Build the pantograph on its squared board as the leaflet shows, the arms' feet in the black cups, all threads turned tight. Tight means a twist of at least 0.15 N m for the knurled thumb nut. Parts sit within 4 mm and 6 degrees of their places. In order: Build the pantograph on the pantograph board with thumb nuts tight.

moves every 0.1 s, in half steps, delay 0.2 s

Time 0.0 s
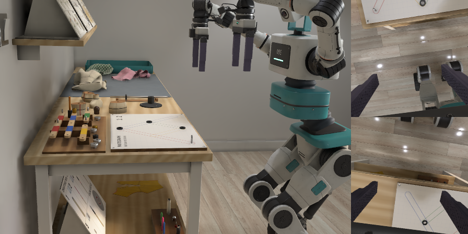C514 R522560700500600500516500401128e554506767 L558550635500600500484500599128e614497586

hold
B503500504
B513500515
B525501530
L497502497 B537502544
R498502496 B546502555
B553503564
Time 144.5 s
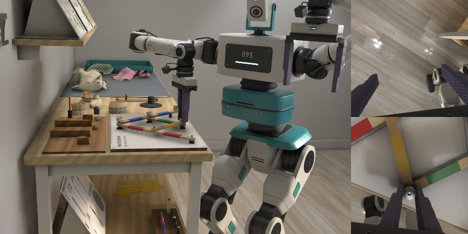C514 R507605647500600500457500590023e459534705 L592550539500600500423500564128e657504571

R499500499500500500500
hold
hold
hold
R499480501
R490462505499498501508
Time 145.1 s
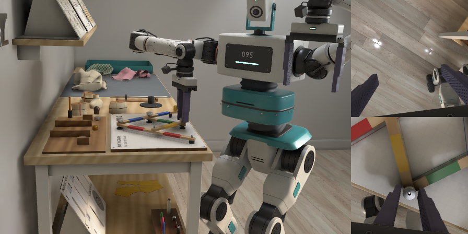C514 R507605647500600500458500591034e459534705 L592550539500600500423500564128e657504571

R458464513497496503500
R425478526497494506500
R402494532495492509500
R392504534493490510500
R390508537495488509500
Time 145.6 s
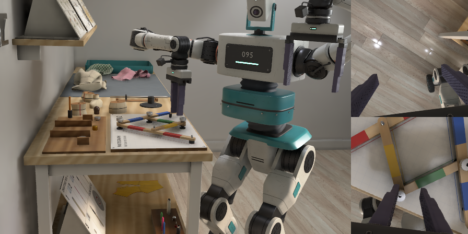C514 R498598650498600498455501589042e459533715 L592550539500600500423500564128e657504571

R390508537495490509500
R390508537495490512500
R390508537495490512500
R388508536495490512500
R388508536495490512500
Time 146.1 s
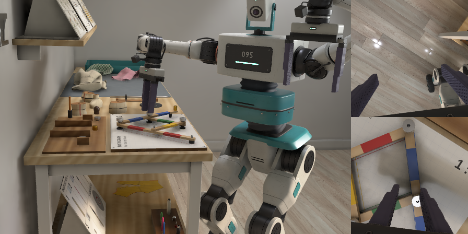C514 R468600660491599492447502584042e464539740 L592550539500600500423500564128e657504571

R390508534495490512500
R391508533495490512500
R395508523496492510500
R404506513497494506500
R425506502499496504500
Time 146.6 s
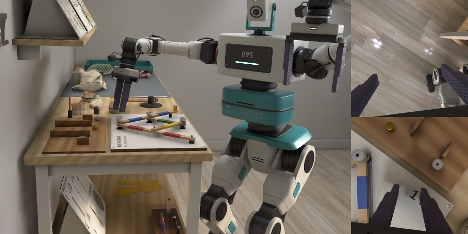C514 R438602669483597485439501579042e470542751 L592550539500600500423500564128e657504571

R450504495
R476502494
hold
hold
hold
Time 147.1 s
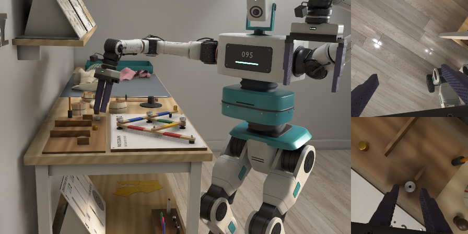C514 R420604671481597484436500577042e468542748 L592550539500600500423500564128e657504571

R499510499
R494522497
R493528496
R494526495e497494494 Le500500500
R494526495
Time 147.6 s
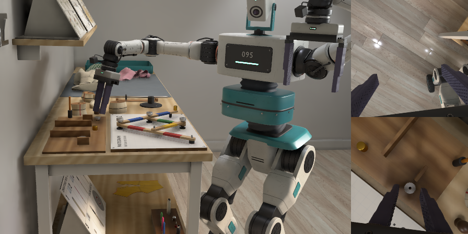C514 R420606670480597484436500577042e468542748 L592550539500600500423500564128e657504571

R494520495
R499516499
hold
hold
R500500500500500500460
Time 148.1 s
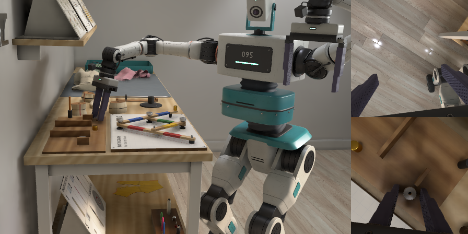C514 R419612669480597484436500577042e467542746 L592550539500600500423500564128e657504571

R499500501500500500460
R500500500500500500460
hold
R500498500500500500466
hold
hold
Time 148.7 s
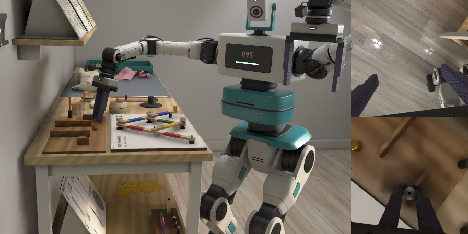C514 R419612669480597484436500577025e467542746 L592550539500600500423500564128e657504571

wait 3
R511482494500494500500
R526462486500484500500
R550462467500462500500
R570472445500438500500
R576478432500426500500
R578480430501424499500
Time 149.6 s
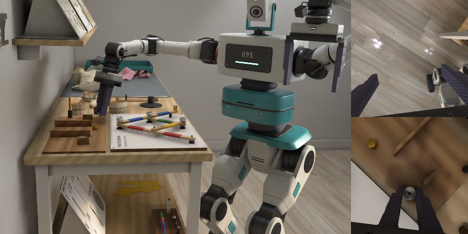C514 R424606666483597481426500567025e468541747 L592550539500600500423500564128e657504571

R578482433500424497500
R579484434499424499500
R578482436499424499500e481486447
R578482436500424500500e481482441
R576480434500424500500
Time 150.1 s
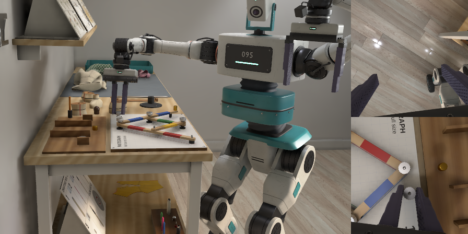C514 R446601648499597474400500502025e463540738 L592550539500600500423500564128e657504571

R577482437500424500500
R577482437499424499500
R577484440500426500500
R574492440500426500500
R567504445500432500500
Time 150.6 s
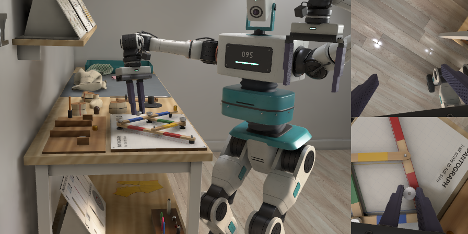C514 R467596630517597480424500435025e459536718 L592550539500600500423500564128e657504571

R544524464499454499500
R521536484499480499500
R506528497e500504497
hold
hold
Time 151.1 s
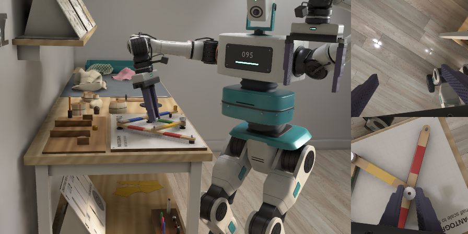C514 R481599619524597491464500407025e459537700 L592550539500600500423500564128e657504571

hold
R499500499500498500500
R499504499501498501500
R500508500
R500510500
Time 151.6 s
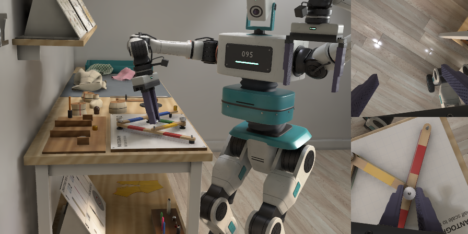C514 R481600619524597491465500406025e459537700 L592550539500600500423500564128e657504571

R500510500
R500510500
R500510500
hold
R500502500
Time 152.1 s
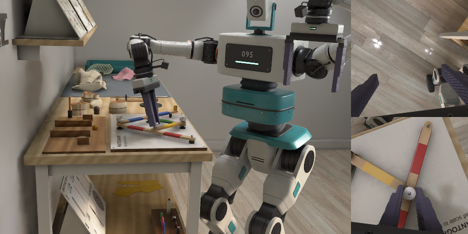C514 R481603619524597491465500406025e459538699 L592550539500600500423500564128e657504571

hold
hold
R500500500500500500510
hold
hold
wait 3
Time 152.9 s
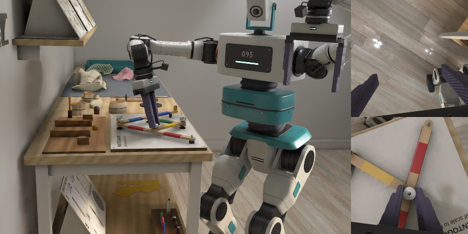C514 R481604619524597491465500406026e459538699 L592550539500600500423500564128e657504571

R500500500502500507500
R499498501506500520500
R499498501511500529500
R497502500514500532500
R497504500510500525500
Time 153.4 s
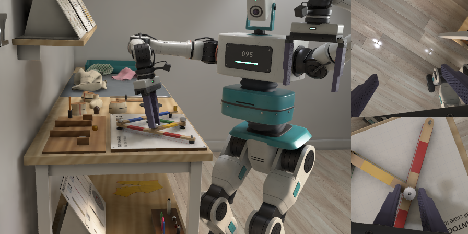C514 R481603619517598493465500406035e459537698 L592550539500600500423500564128e657504571

hold
hold
R500500500500500500500
R500500500500500500465
hold
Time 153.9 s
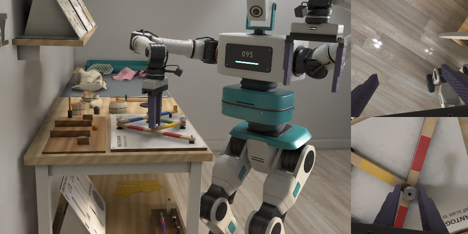C514 R481604619500600500465500406035e461533691 L592550539500600500423500564128e657504571

hold
hold
R500500500
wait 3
R500500500500546500500
R500500500500592500500
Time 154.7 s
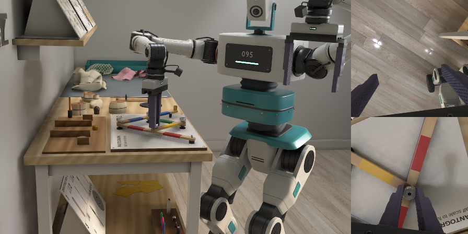C514 R481604619500600500465500406025e461533691 L592550539500600500423500564128e657504571

R500500500500608500500e503488497
R500500500500610500500
R500500500500610500500
R500500500500610500500
R500500500500610500500
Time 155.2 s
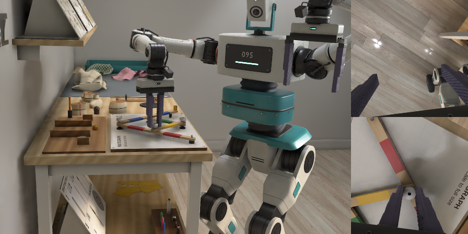C514 R481604619500600500406500465025e461532691 L592550539500600500423500564128e657504571

R501500501500610500500
R501500501500608500500e501488501
R501500501500608500500
R501500501500610500500
R501500501500610500500
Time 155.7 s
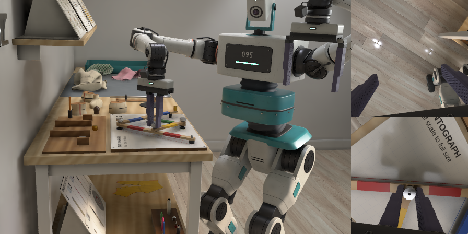C514 R481604619500600500422500562025e461530691 L592550539500600500423500564128e657504571

R501500501500610500500
R501500501499610499500e503488500
R503500500499610499500
R501500499500610500500
R501500499500610500500
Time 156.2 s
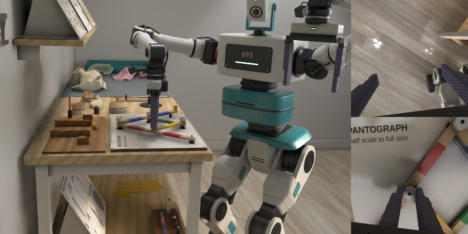C514 R481604619500600500514500599025e461528691 L592550539500600500423500564128e657504571

R501500499500602500510
R500500500500562500500
R500500500500522500500
hold
R500500500500492500500
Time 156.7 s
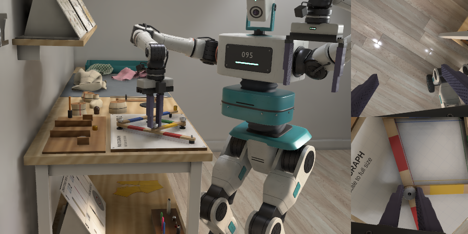C514 R481604619500600500581500559031e462527691 L592550539500600500423500564128e657504571

R500500500500456500500
R500500500500418500500e499502501
R500500500500400500500
R500500500500396500500
R500502500500396500500
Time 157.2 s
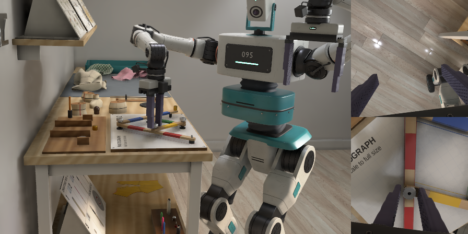C514 R481604619500600500550500586035e462527691 L592550539500600500423500564128e657504571

R500500500500396500500
R500500500500396500500e500500500
R500500500500396500500
R500500500500396500500
R500500500500396500500
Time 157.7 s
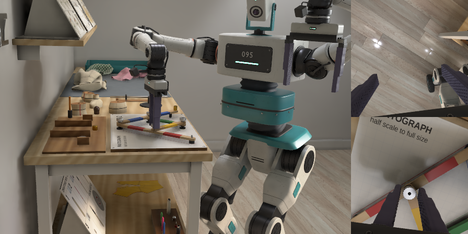C514 R481604619500600500456500590035e461529691 L592550539500600500423500564128e657504571

R500500500500396500500
R500500500500396500500
R500500500500396500500
R500500500500396500500e500500500
R500500500500396500500
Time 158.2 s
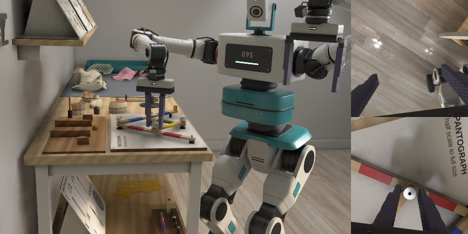C514 R481604619500600500401500513035e461531691 L592550539500600500423500564128e657504571

R500500500500396500500
R500500500501398499500
R500500500500398500500
R500500500500396500500
R500500500500396500500e500502500
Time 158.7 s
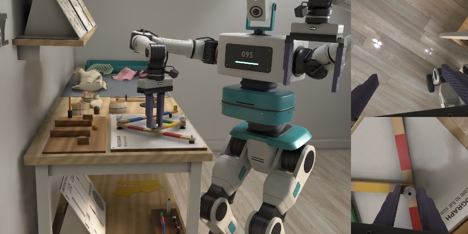C514 R481604619500600500434500425035e461533691 L592550539500600500423500564128e657504571

R499500499500396500500
R500500500500396500500
R500500500500396500500
R500500500500396500500e500500500
R500502500501396501500
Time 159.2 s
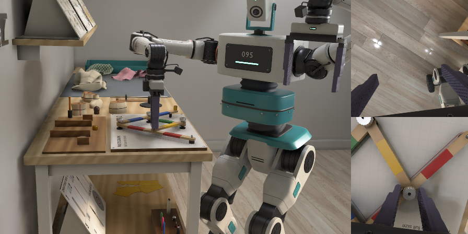C514 R481604619500600500526500403035e460534691 L592550539500600500423500564128e657504571

R500500500500396500500
R500500500500396500500
R499500501500404500500
R500500500500440500500
R500500500
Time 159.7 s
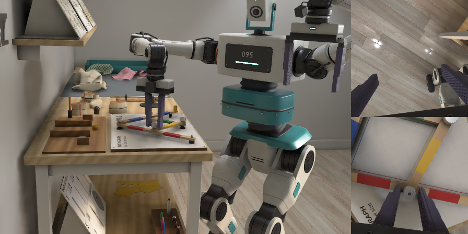C514 R481604619500600500594500467035e460536691 L592550539500600500423500564128e657504571

hold
R500500500500500500465
hold
hold
hold
hold
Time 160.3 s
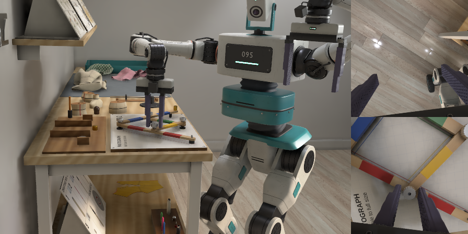C514 R481604619500600500599500484035e460536691 L592550539500600500423500564128e657504571

hold
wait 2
R500500500500544500500e501490499
R500500500500588500500
R500500500500602500500
R500500500500602500500
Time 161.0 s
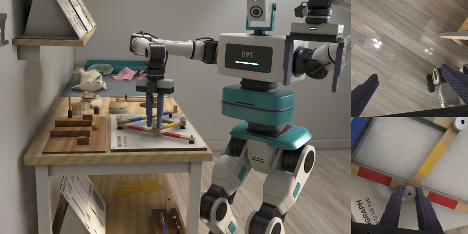C514 R481604619500600500593500462025e460535691 L592550539500600500423500564128e657504571

R500500500500604500500
R500500500500604500500
R500500500500604500500e501490499
R501500501500604500500
R501500501500604500500
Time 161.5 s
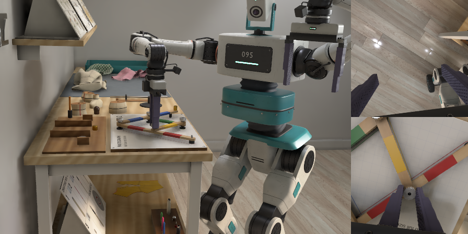C514 R481604619500600500521500402025e460535691 L592550539500600500423500564128e657504571

R500500500501604499500
R500500500501604499500
R500500500500604500500e501492499
R501500501500604500500
R501500501500604500500
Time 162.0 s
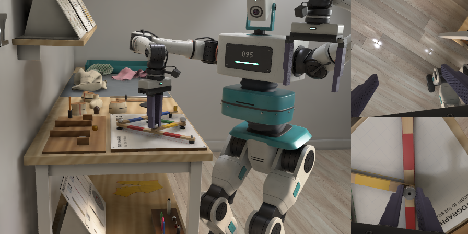C514 R481604619500600500430500428025e461534691 L592550539500600500423500564128e657504571

R500500500500604500500
R500500500500604500500e503488497
R500500500500604500500
R500500500500604500500
R500500500500604500500
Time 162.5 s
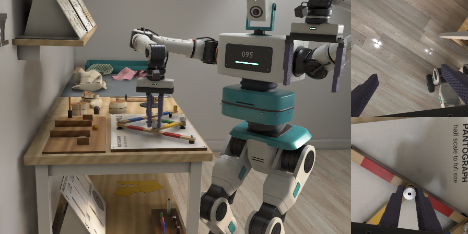C514 R481604619500600500402500518025e461531691 L592550539500600500423500564128e657504571

R500500500500604500500
R500500500500604500500
R500500500500604500500e501488501
R500500500500604500500
R500502500500604500500
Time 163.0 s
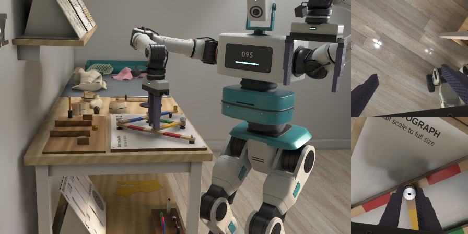C514 R481604619500600500461500592025e461530691 L592550539500600500423500564128e657504571

R500502500500604500500
R500502500500602500500
R500502500500602500500e503488500
R500502500500596500510
R500502500500562500500
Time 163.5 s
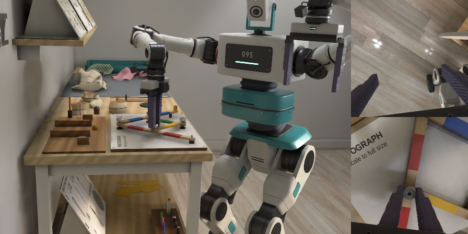C514 R481604619500600500554500584025e462528691 L592550539500600500423500564128e657504571

hold
hold
hold
hold
R500498500500492500500
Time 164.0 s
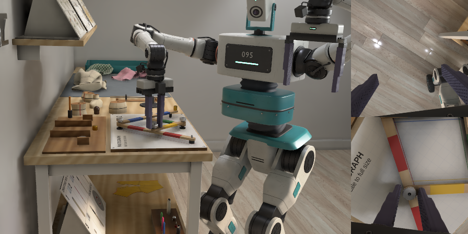C514 R481605619500600500581500559035e462527691 L592550539500600500423500564128e657504571

R500498500500456500500
R500500500500418500500
R500500500500400500500
R500500500500398500500
R500500500500396500500
